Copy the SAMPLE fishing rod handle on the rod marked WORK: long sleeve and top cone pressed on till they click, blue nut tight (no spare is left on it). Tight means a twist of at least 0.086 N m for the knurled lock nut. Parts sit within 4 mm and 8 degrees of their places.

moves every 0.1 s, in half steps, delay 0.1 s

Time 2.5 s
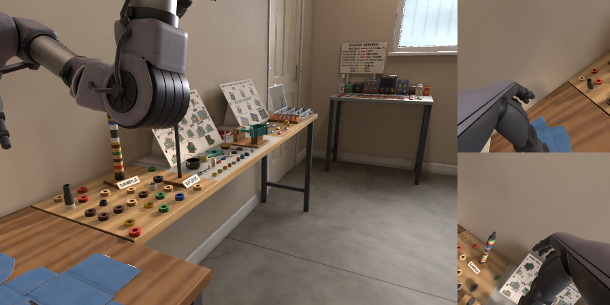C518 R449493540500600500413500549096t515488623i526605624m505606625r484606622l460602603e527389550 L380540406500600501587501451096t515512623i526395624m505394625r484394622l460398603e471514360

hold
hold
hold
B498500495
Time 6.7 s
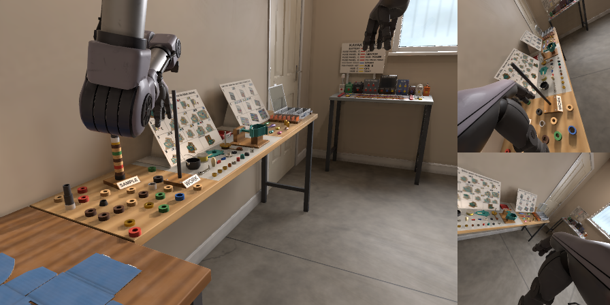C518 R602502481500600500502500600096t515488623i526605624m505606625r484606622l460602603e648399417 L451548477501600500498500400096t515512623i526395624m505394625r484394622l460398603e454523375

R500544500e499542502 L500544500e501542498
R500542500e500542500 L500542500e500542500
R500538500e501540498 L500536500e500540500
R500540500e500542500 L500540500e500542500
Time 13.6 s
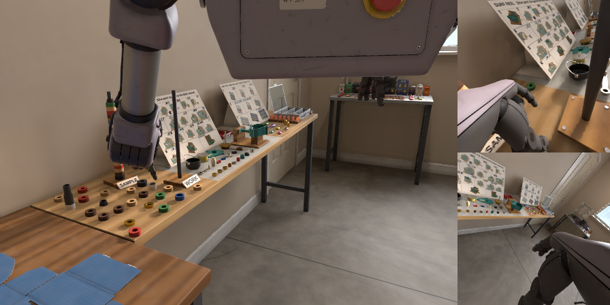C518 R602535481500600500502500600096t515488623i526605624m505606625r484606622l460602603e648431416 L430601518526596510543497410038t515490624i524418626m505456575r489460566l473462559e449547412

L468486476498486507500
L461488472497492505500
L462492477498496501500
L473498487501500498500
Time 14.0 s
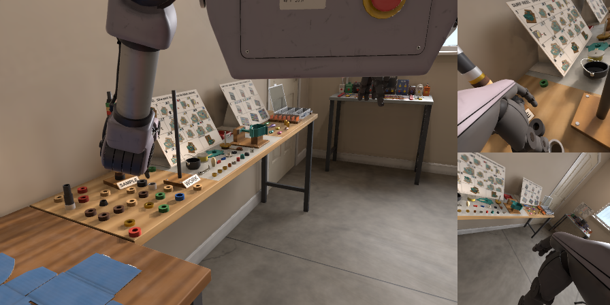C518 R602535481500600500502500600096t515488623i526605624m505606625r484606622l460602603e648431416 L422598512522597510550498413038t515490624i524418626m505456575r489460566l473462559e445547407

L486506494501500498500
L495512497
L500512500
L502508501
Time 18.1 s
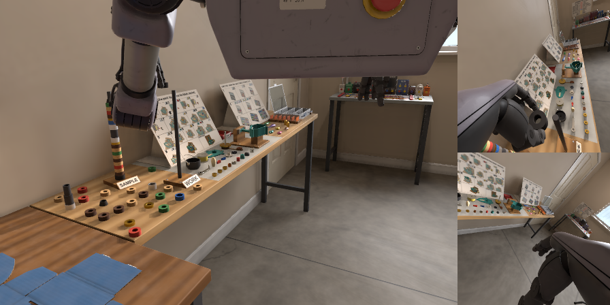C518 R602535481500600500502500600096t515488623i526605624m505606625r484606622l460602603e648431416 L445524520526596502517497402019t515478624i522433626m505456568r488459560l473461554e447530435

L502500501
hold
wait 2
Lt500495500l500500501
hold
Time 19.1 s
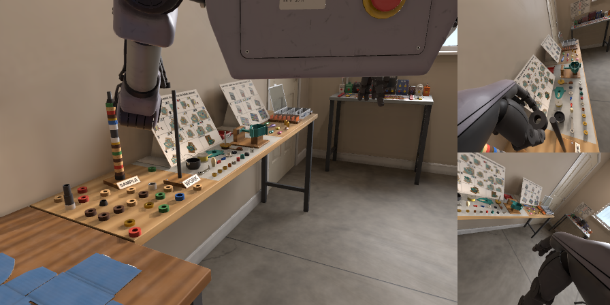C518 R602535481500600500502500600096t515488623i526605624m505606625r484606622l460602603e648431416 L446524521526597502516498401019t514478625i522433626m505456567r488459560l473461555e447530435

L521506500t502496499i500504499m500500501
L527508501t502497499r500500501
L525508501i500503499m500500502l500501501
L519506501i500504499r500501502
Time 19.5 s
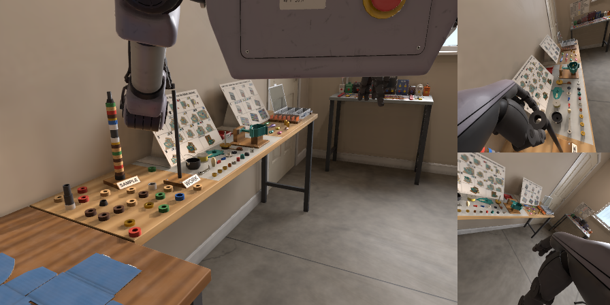C518 R602535481500600500502500600096t515488623i526605624m505606625r484606622l460602603e648431416 L451526521526597502516498401019t515479624i522433626m505456568r488459561l473461555e452532435

L513504501t500494499
L506502500i500505499r500501500
L502502501m500500499r500499499l500500499
L500508500i500506499m500500498r500499498
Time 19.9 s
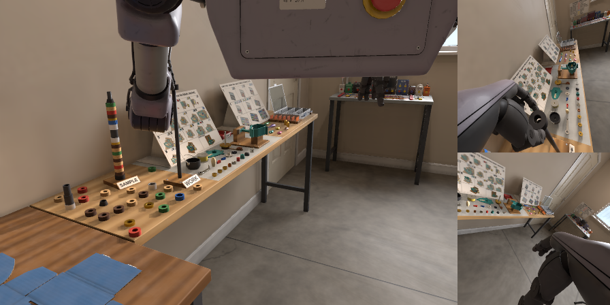C518 R602535481500600500502500600096t515488623i526605624m505606625r484606622l460602603e648431416 L453526521526597502516498401019t515478624i522433626m505456569r489459561l473462556e454532435

L500518500l500499499
L500536500501500496500
L498552501501500489500
L498576499
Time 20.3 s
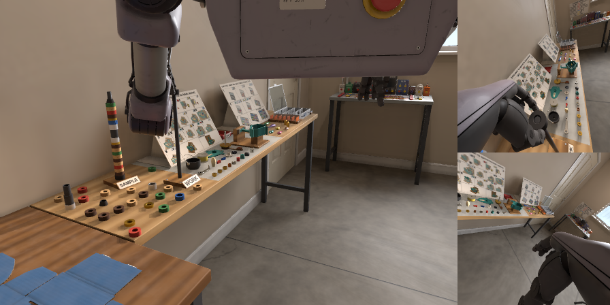C518 R602535481500600500502500600096t515488623i526605624m505606625r484606622l460602603e648431416 L453533521530596502516497401019t514479624i522434626m505456567r488459560l473461555e452535431

L498594499t502496500i500504499
L502606499
L500606500
L500608500
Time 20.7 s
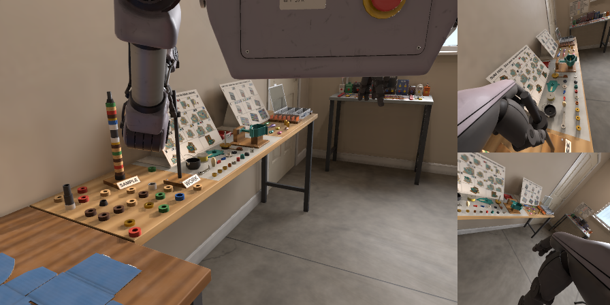C518 R602535481500600500502500600096t515488623i526605624m505606625r484606622l460602603e648431416 L453555521531595502516497401019t515479624i522434626m505456567r488459560l473461555e453542423

L500608500
L500610500t500496499m500500501r500500501
L500608500i500503499l500501501
L500608500t500497499m500500502
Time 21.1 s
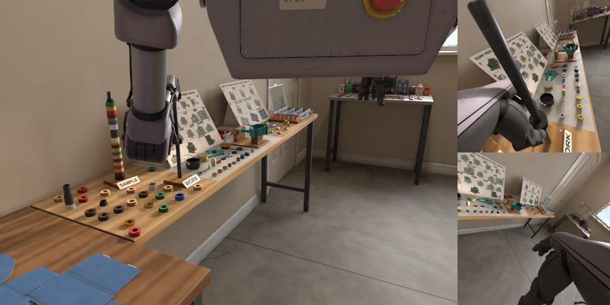C518 R602535481500600500502500600096t515488623i526605624m505606625r484606622l460602603e648431416 L453578521531595502516497401019t515479624i522433626m505456568r488459561l473461555e455546417

L500606500t501495499i500504499r500501501
L500596500t501491499i499508498m500501500
L500584500t501488498i499511497m500500497r500500498l500499498
L500564500t501488498i499512497
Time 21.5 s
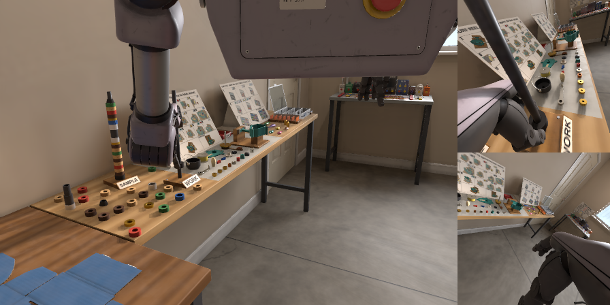C518 R602535481500600500502500600096t515488623i526605624m505606625r484606622l460602603e648431416 L453599521531595502516497401018t515478624i522433626m505457568r489459561l473462555e458547417

L500542500t501489498m500500497
L500520500t502491498i499510497m500500497r500499497l500499498
L500506500t502495500i500506499
Lt502496500i500504499m500499500r500499499l500500499
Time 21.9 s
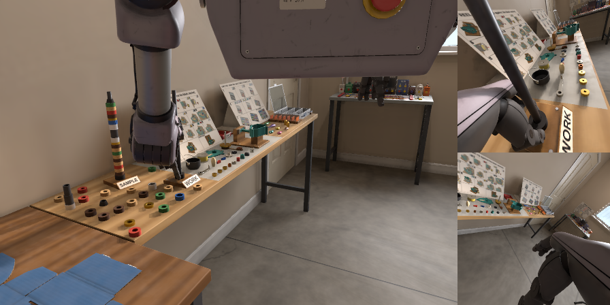C518 R602535481500600500502500600096t515488623i526605624m505606625r484606622l460602603e648431416 L453604521531595502516497401018t515478624i522434626m505456564r488458557l472460552e459547417

Lm500500502r500500502l500501501
Lt501497499i500504499
L500502500t500499500i500502500m500501500r500501500l500499500
L498500501t499500500i500500501m500500498r500500498l500499499
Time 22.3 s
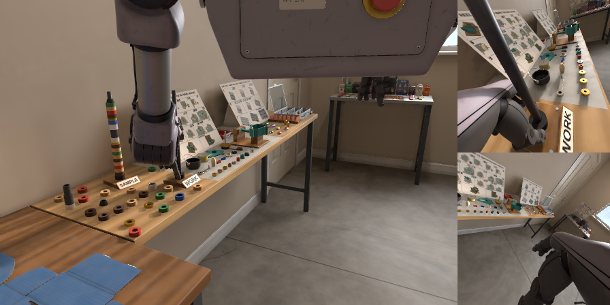C518 R602535481500600500502500600096t515488623i526605624m505606625r484606622l460602603e648431416 L452604521531595502516497401019t515479624i522433626m505456566r488458559l473461553e459546417

L489496499499498498500t500501500i500499500
L480490495499496498500
L461480488500492500500t500501500i500499499
L443472477499488498500t500503500i500496500m500500502r500500501l500501501
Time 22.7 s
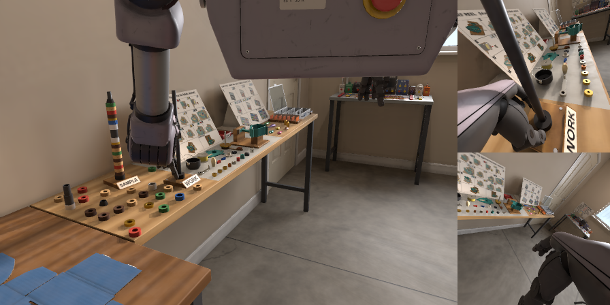C518 R602535481500600500502500600096t515488623i526605624m505606625r484606622l460602603e648431416 L448602520531595503520497402021t515480624i522432626m505456564r488458557l472460552e456547416

L435472454501482496500t500506500i501492500m500501505r500501505l500501504
L429474435501478496500t500508500i501490500m500500506l500501505
L437484418500476494500t500508500i501490500m500500506r500501506l500501505
L444490412500474494500t500505500m500500505r500501505
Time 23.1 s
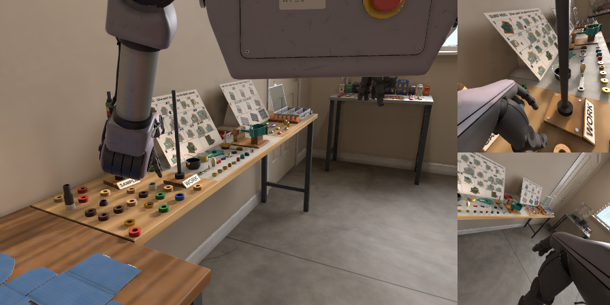C518 R602535481500600500502500600096t515488623i526605624m505606625r484606622l460602603e648431416 L434597507533594508534496406033t515487624i523422626m505456570r489459562l473462557e443549400

L448494407501476496500t500501500i500497500m500500504l500501502
L452498404501478496500
L456500402501486496500
L456500404501494498500l500500501
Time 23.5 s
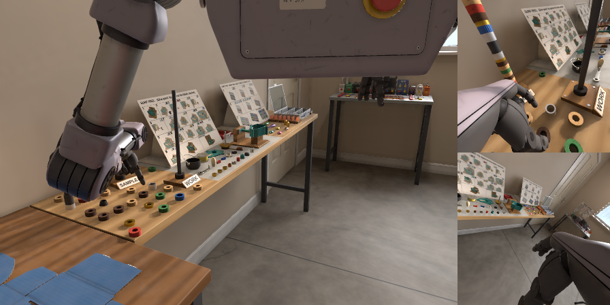C518 R602535481500600500502500600096t515488623i526605624m505606625r484606622l460602603e648431416 L424596488534593514548496412036t515489624i524419626m505457574r489460566l473462559e429547378

L456500402
L458500404
L460502410
L462504419
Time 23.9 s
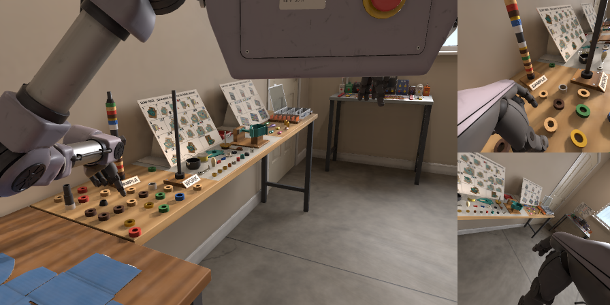C518 R602535481500600500502500600096t515488623i526605624m505606625r484606622l460602603e648431416 L414596467534593515549496413036t515488624i524419626m505456574r489460566l473462560e412531358

L469506428
L475506441
L482510459
L487514475
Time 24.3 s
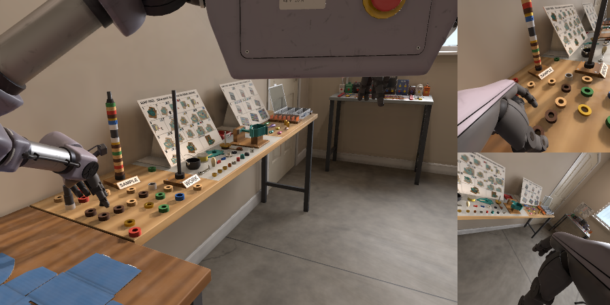C518 R602535481500600500502500600096t515488623i526605624m505606625r484606622l460602603e648431416 L408597454534593515549496413036t515488624i524419626m505456574r489460566l473462560e403517351

L494514487
L498514494
L500512500
L500508500
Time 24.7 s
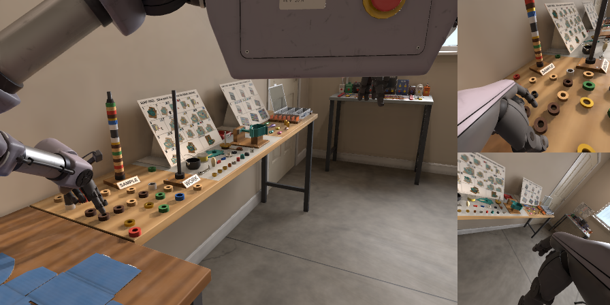C518 R602535481500600500502500600096t515488623i526605624m505606625r484606622l460602603e648431416 L408600453535593515549496413036t515488624i524419626m505456574r489460566l473462560e405518350

L500504500
hold
hold
L499510502t500499500i500501500
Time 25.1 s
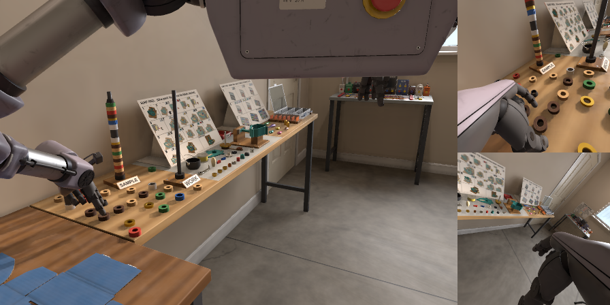C518 R602535481500600500502500600096t515488623i526605624m505606625r484606622l460602603e648431416 L408601453534593515549496413036t515488624i524419626m505456574r489460566l473462560e405519350

L499522504t500496500i500505500
L501530504t500492500i499508500
L501532502t500490500i499511500
L498526501t500489500
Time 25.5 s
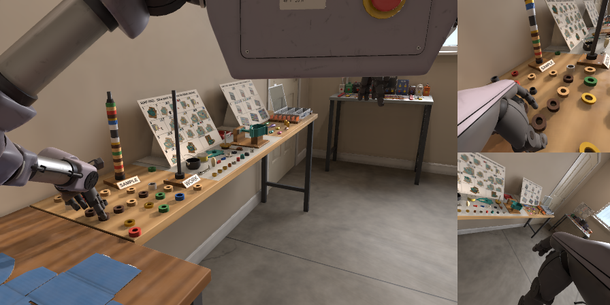C518 R602535481500600500502500600096t515488623i526605624m505606625r484606622l460602603e648431416 L408606453535593515549496413025t515482625i523427626m505456574r489460566l473462560e410526351

L500516500t500491500i499506500
L500506500t500497500i500504500
Lt500496500
Lt500495499i500506499l500500499
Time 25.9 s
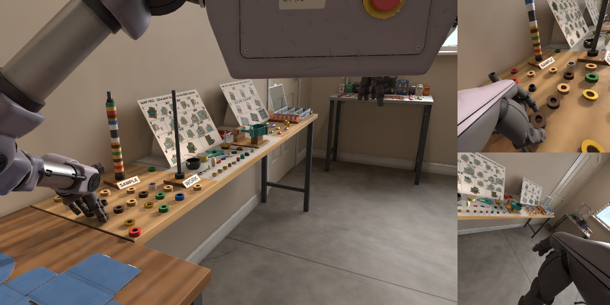C518 R602535481500600500502500600096t515488623i526605624m505606625r484606622l460602603e648431416 L407608453535593515549496413018t516477625i522433626m505456574r489460566l473462560e411527351

Lt500490498i499510497m500500497r500500498l500500498
Lt500487497i499512496r500500497l500500497
L501494502t500489498i499509498m500500497
L501480504t500487498i499509498m500500497r500500497l500500498
L503456512t502489498i499508498m500500497r500500497l500500498
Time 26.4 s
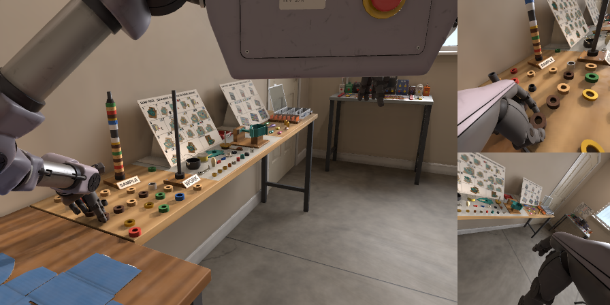C518 R602535481500600500502500600096t515488623i526605624m505606625r484606622l460602603e648431416 L408607454535593515549496413015t514476624i522435626m505456571r489460563l473462557e410526351

L508434521t502495499i499505499m500500497l500500498
L514418534i500505499m500500497r500499498l500500498
L519408546l500499499
L522406554t502495499m500500499
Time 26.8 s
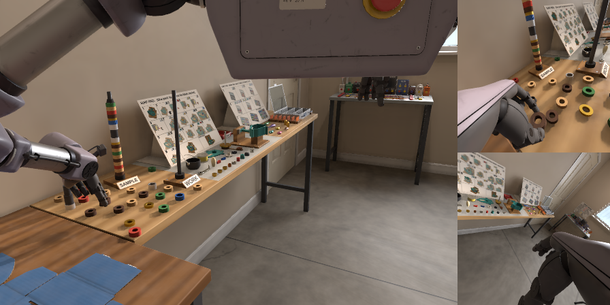C518 R602535481500600500502500600096t515488623i526605624m505606625r484606622l460602603e648431416 L410592459534593515549496413015t515476625i522434626m505456567r489459560l473462554e400513356

L525408557t502496500i500504499m500500501r500500501
L525410559t501497500m500500503r500500502l500500501
L526408563i500503499l500500502
L525408566t501497499i500502499m500500503r500500502
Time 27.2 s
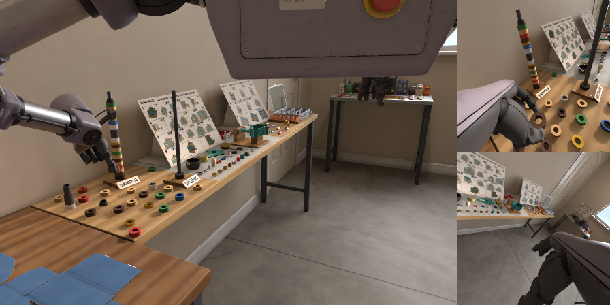C518 R602535481500600500502500600096t515488623i526605624m505606625r484606622l460602603e648431416 L415572471534593515549496413016t515477625i522435626m505456568r489459561l473462555e391501367

L527408565500502500500m500500502r500500502l500500502
L529412565500506500500m500500502
L529414565500512500500t500496499i499504499
L529414566500516500500t500495499i499506499m500500499
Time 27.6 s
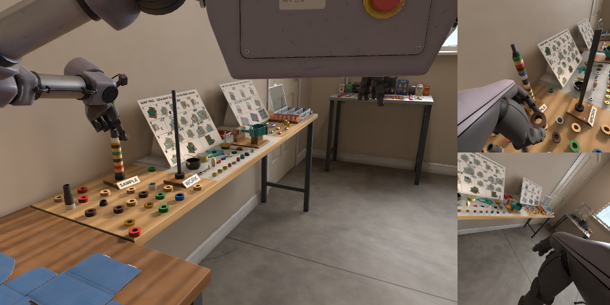C518 R602535481500600500502500600096t515488623i526605624m505606625r484606622l460602603e648431416 L421553485535593514546496412016t516476624i522434626m505456571r489459563l473462557e396513378

L532416570500518500500t500494499m500500498r500500498l500500499
L539420572500520500500m500500497l500500498
L548424572500520500500i499506498r500500497
L556434573501520502500t501495499i499505498m500500498l500500498
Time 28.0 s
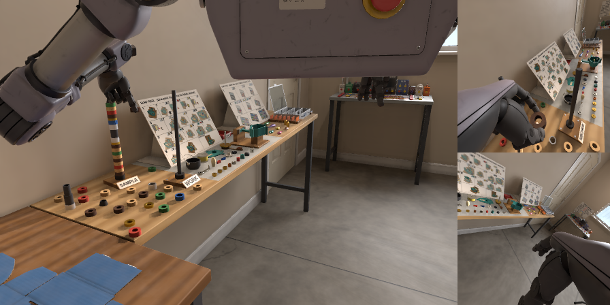C518 R602535481500600500502500600096t515488623i526605624m505606625r484606622l460602603e648431416 L429535500537592509533495406015t515476624i522434626m505456569r489459561l473462556e413529403

L563446574501518502500
L569464566500516500500t501494499i499506498
L568480556500512500500
L563494545501510502500t502494499
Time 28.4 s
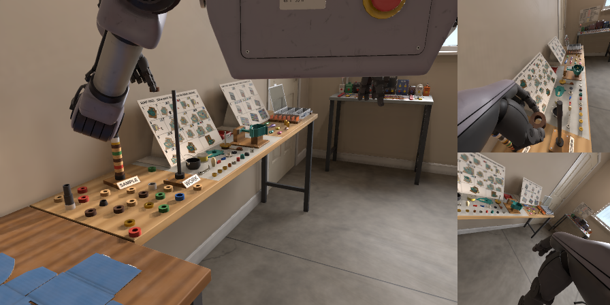C518 R602535481500600500502500600096t515488623i526605624m505606625r484606622l460602603e648431416 L442525514538592504521496402015t515476624i522435625m505456567r488459560l473462554e436532427

L551500533501506502500
L533504520
L520504511500502500500t501494499i499506499
L508502506
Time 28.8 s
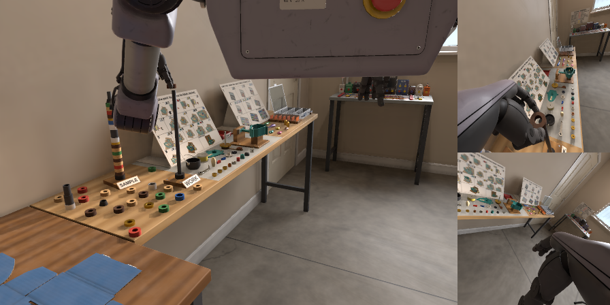C518 R602535481500600500502500600096t515488623i526605624m505606625r484606622l460602603e648431416 L452525520537593502517496402015t516476624i522435625m505456567r488459560l473462554e447532433

hold
hold
hold
hold
L500504500i500505499
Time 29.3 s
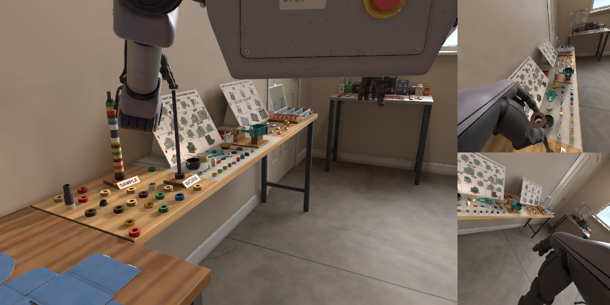C518 R602535481500600500502500600096t515488623i526605624m505606625r484606622l460602603e648431416 L453525521537593502516496401015t516476624i522435626m505456567r488459560l473462554e447532433

L499506498t501495499
L499510498
L500516500
L500532500
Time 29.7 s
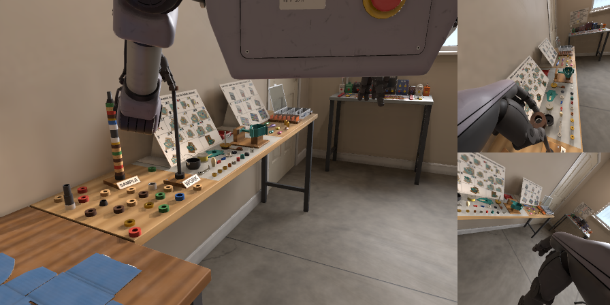C518 R602535481500600500502500600096t515488623i526605624m505606625r484606622l460602603e648431416 L453528521537593502516496401016t516476624i522434626m505456567r488459560l473462554e447533432

L500548500
L500572500
L500592500
L500604500
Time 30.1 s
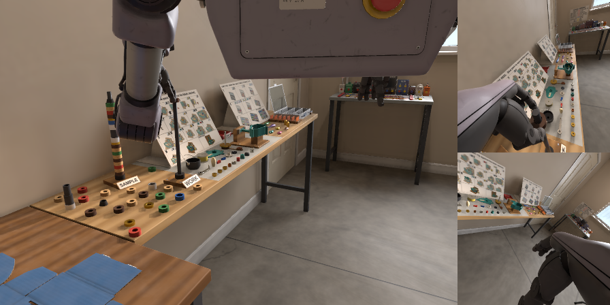C518 R602535481500600500502500600096t515488623i526605624m505606625r484606622l460602603e648431416 L453542521537593502516495401016t516476624i522435626m505456567r488459560l473462554e448538426

L500606500
L500604500t501493499i500506498
L500604500i500507498
L500606500t501492499i499508498m500499498r500499499l500499499
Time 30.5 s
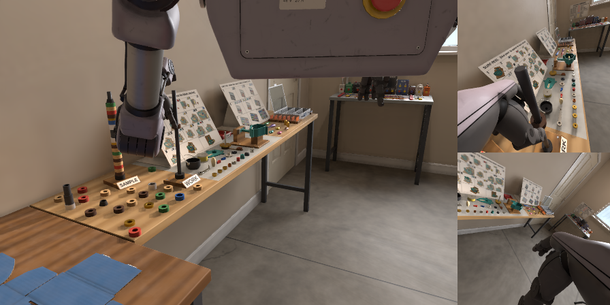C518 R602535481500600500502500600096t515488623i526605624m505606625r484606622l460602603e648431416 L453564521538593502516495401015t516476624i522435625m505456567r488459560l473462554e451543419

L500606500t501489498i499510497r500499498l500499498
L500602500t501488498i499511497m500500497
L499602498t501489498i499510497m500500497r500499498l500499498
L500592500t502491498i499508497r500499498
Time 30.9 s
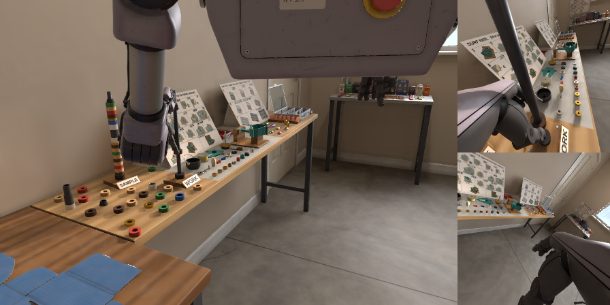C518 R602535481500600500502500600096t515488623i526605624m505606625r484606622l460602603e648431416 L453587521538593502516495401015t515475624i522435626m505456564r488458558l472461552e454546416

L500576500t502493499i499507498m500499499
L500558500t502495499i499505499m500500501r500500501l500500501
L500536500t502493499i499507499m500500503r500501502
L500518500i499507498m500500502r500501501
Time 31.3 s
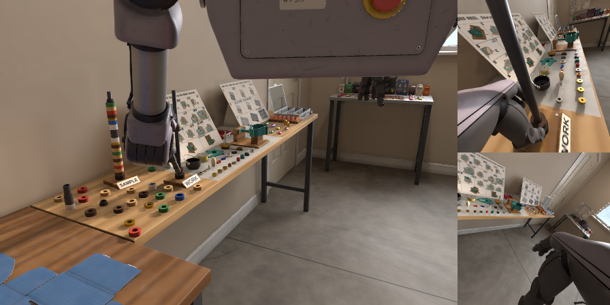C518 R602535481500600500502500600096t515488623i526605624m505606625r484606622l460602603e648431416 L453600521538593502516495401016t515476625i522434626m505456564r488458558l472460552e456546417

Lt501495499i499505498m500500502r500501501l500501501
Lr500501501l500501501
Lm500501502r500500502l500501502
Lt501496499i500504499r500500501l500500501
Lt500499500i500501500m500500499r500500499l500500499
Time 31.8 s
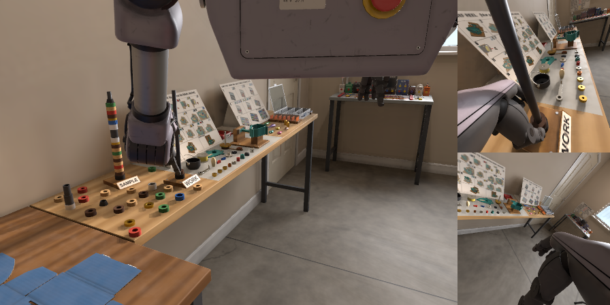C518 R602535481500600500502500600096t515488623i526605624m505606625r484606622l460602603e648431416 L452601521537593502516496401016t516476624i522434625m505456567r488458559l473461554e456546417

L496500501t500501500i500499500
L487496498m500499499r500500499
L473492493t500501500i500499500
L455488475500496500500t500501500i500499500
L441486452500494500500t500503500i501496500m500501502r500500502l500500502
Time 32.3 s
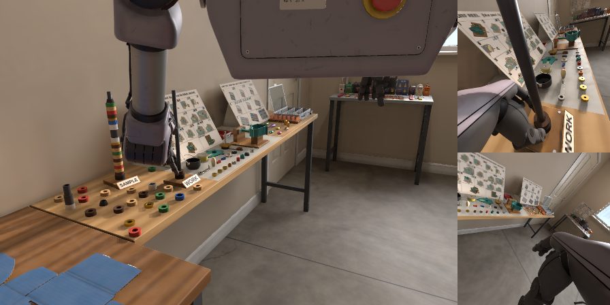C518 R602535481500600500502500600096t515488623i526605624m505606625r484606622l460602603e648431416 L449600520537593502516496401018t516477625i522433625m505455566r488459558l473461553e452546415

L435488425500490500500t500506500i501492500m500501505r500501505l500501504
L438490407500488500500t500509500i501489500m500500505r500501505l500501505
L449494400500488500500t500509500i501490500m500500505r500501505l500501504
L452496397499488498500m500500504l500500503
